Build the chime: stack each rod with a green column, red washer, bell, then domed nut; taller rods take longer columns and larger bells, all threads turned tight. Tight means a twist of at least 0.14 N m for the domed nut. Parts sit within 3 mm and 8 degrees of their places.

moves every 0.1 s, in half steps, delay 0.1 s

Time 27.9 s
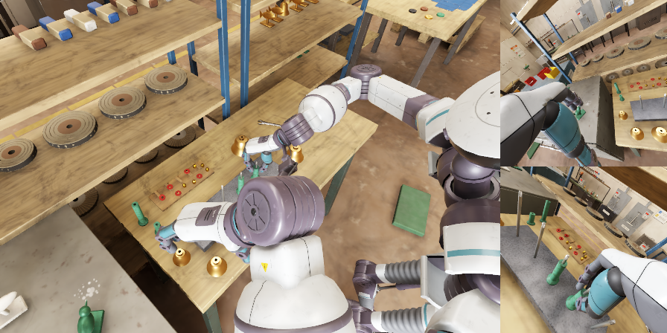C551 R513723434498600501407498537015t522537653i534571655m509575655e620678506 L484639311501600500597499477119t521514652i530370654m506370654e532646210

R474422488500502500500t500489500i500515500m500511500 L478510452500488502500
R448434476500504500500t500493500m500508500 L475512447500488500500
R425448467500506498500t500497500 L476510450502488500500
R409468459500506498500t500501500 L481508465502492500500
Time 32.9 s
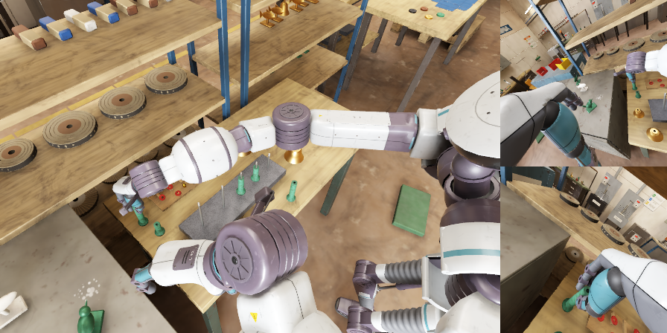C551 R411724390500600500419500559011t522540653i534570655m509573654e537662422 L477642297500600500599500490119t521514652i530370654m506370654e541646202

R500488500i498494498
R502476500
R508450500t501512496
R517428498500498500500t502514496i498492497m499493497
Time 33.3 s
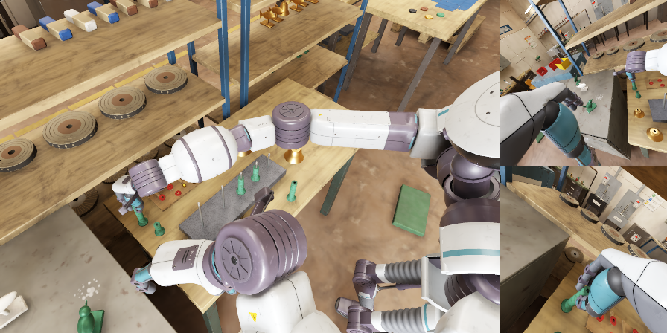C551 R411722390500600500419500559011t522540653i534569655m509573655e537661423 L477642297500600500599500490119t521514652i530370654m506370654e541646202

R534410495500496500500t502515495m499492496
R551406493500494500500t502516495i498491497
R565410492500494500500
R574416492500492498500e522470564
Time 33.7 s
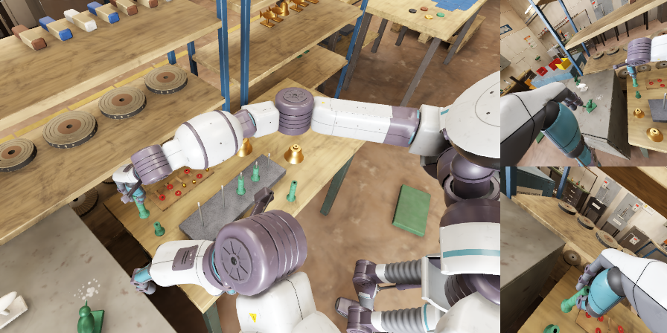C551 R417706389500600501418499557010t522541653i534569655m508573654e539653432 L477642297500600500599500490119t521514652i530370654m506370654e541646202

R576426490500492498500e523472561
R572436490498492498500e521474552
R559452491
R547462492499496496500
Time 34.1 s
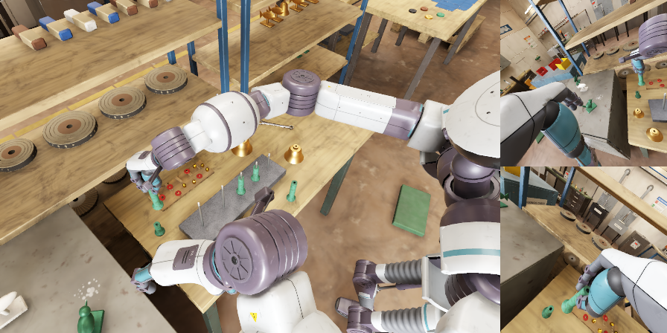C551 R432691387499600501415499553010t522541653i534569655m508573654e544647446 L477642297500600500599500490119t521514652i530370654m506370654e541646202

R541468493501496496500
R543468493500494498500
R559460491500494498500
R576450490498494498500
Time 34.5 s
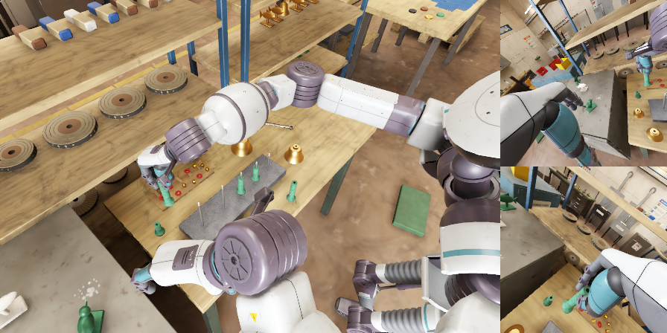C551 R442684385500600501413499550010t522541653i534569655m508572654e547644451 L477642297500600500599500490119t521514652i530370654m506370654e541646202

R587450489500492498500
R584460490500492498500
R570482491500492498500
R551500493498494498500
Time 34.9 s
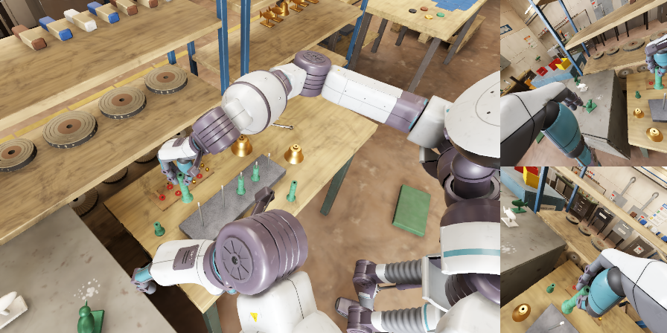C551 R458675383499600501411499545010t522541653i534569655m508572654e553640460 L478642297500600500599500490119t521514652i530370654m506370654e541646202

R528514494
R511514496
R502510498
R500504500
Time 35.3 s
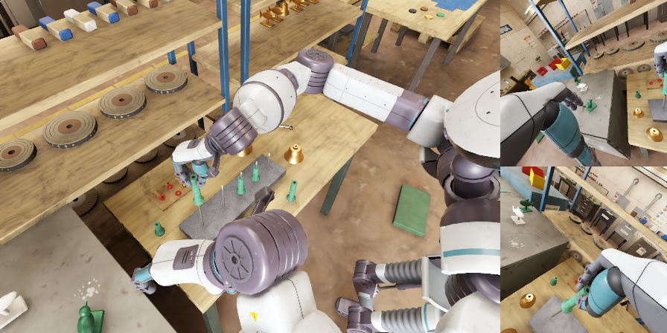C551 R465676381500600500410500543010t522541653i534569655m508572654e555641463 L477642297500600500599500490119t521514652i530370654m506370654e541646202

R500500500
hold
hold
hold
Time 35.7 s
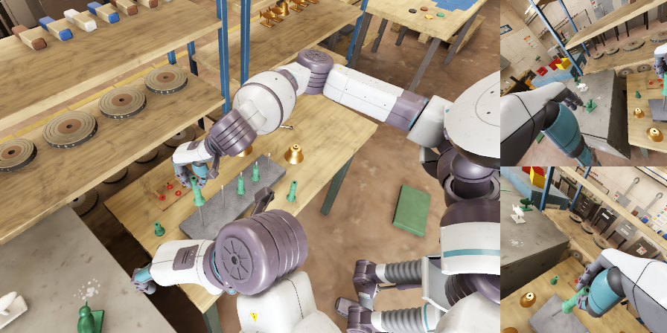C551 R466677381500600500410500543010t522541653i534569655m508572654e555641463 L477642297500600500599500490119t521514652i530370654m506370654e541646202

hold
R500500500
R496502499
R496504501
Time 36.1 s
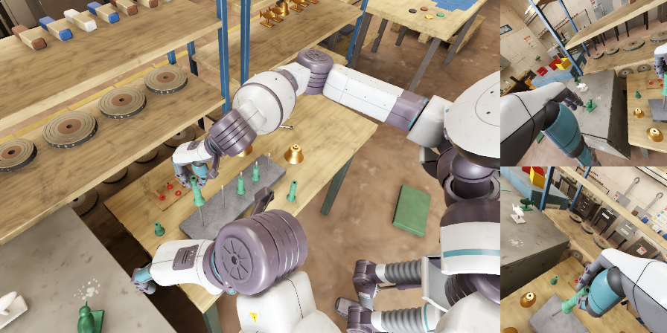C551 R465678381501600500410500543010t522541653i534569655m508572654e555641463 L477642297500600500599500490119t521514652i530370654m506370654e541646202

R498502500
R500504500e500510500
R500506500
R500508500
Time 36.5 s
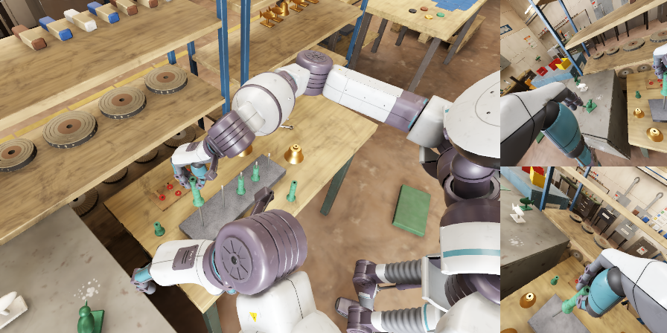C551 R465679381501600500410500543010t522541653i534569655m508572654e555642463 L477642297500600500599500490119t521514652i530370654m506370654e541646202

R500508500
R502510500
R502508500
hold
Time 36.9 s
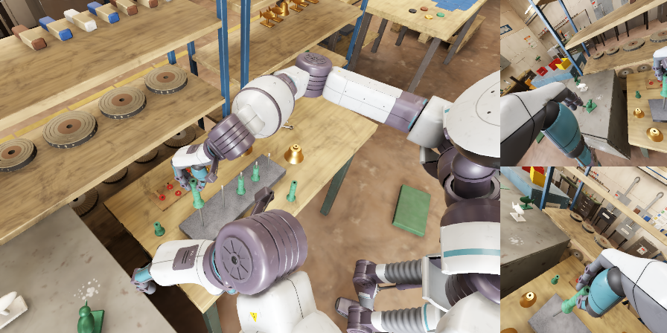C551 R465681381501600500410500543010t522541653i534569655m508572654e555644463 L477642297500600500599500490119t521514652i530370654m506370654e541646202

hold
hold
R500502500
R500510500
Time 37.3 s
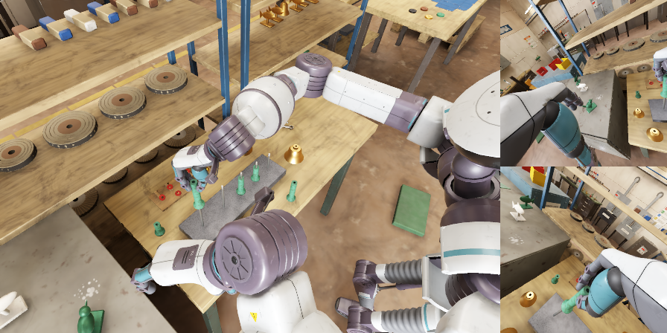C551 R465682381500600500410500543010t522541653i534569655m508572654e555644463 L477642297500600500599500490119t521514652i530370654m506370654e541646202

R500522500
R502534498
R502548498502500502500t501515495i498490496m500493497
R504558499501500504500
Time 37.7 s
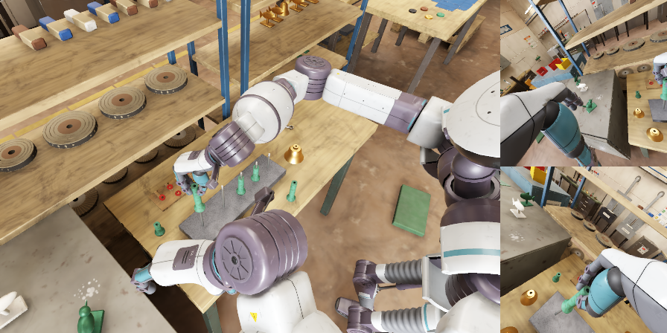C551 R465688381501600501410500543010t522541653i534569655m508572654e555647463 L477642297500600500599500490119t521514652i530370654m506370654e541646202

R504572499501500504500
R504578499
R502576498500500502500
R500566500
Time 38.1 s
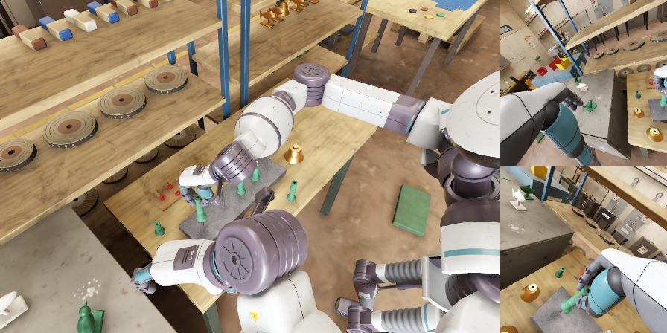C551 R466704381498600501410498543010t521541653i534569655m509573654e556654464 L477642297500600500599500490119t521514652i530370654m506370654e541646202

R500554500
R500540500
R500526498
R500516498
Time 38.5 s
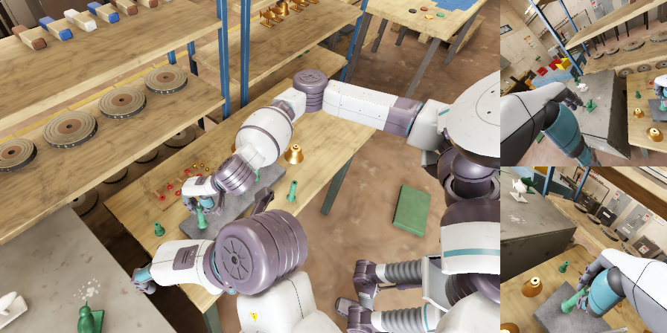C551 R466715381498600501410497543010t521541653i534569654m509572654e557660464 L477642297500600500599500490119t521514652i530370654m506370654e541646202

hold
hold
hold
hold
Rt503516496
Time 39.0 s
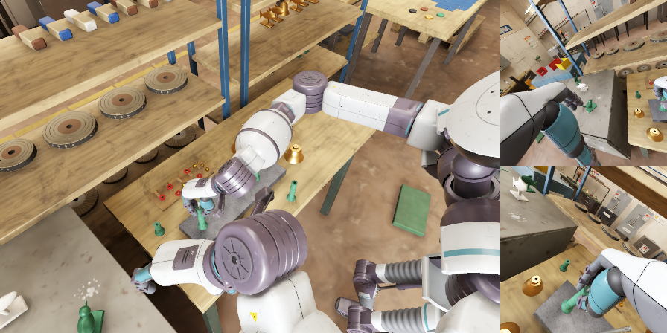C551 R466716381498600501410497543010t521541653i534569654m509573654e557662464 L477642297500600500599500490119t521514652i530370654m506370654e541646202

hold
hold
Rt501508498i499495499m500497499
R500498500t500500499i500499500m500499500
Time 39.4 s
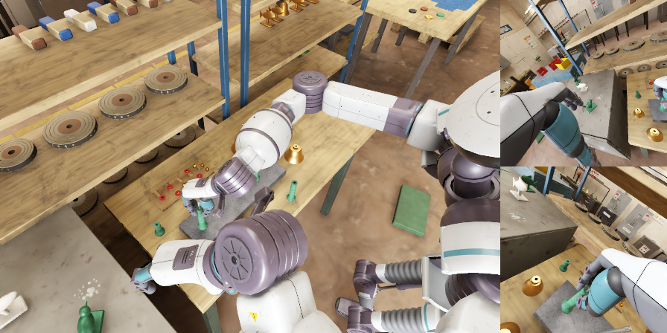C551 R466716381498600501410497543010t521541653i534569655m509573654e557662464 L477642297500600500599500490119t521514652i530370654m506370654e541646202

Rt500499500i500500499m500501500
R500496500i500501499
R502486500t500500499m500501500
R502474500t500500499i500501500m500501499
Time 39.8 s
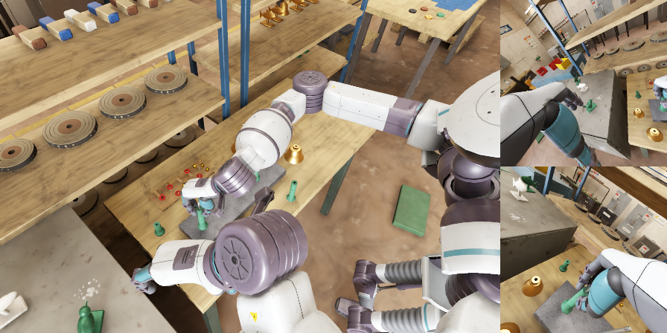C551 R465716381498600501410497543014t521538653i534570654m509574655e557662464 L477642297500600500599500490119t521514652i530370654m506370654e541646202

R500450500t500495499i499505500m500505499e498480502
R500428500t500491500i499513500m500510500e496470501
R492422500t500488501i499517500m500512501
R480430500500498500500i500513500m500509501
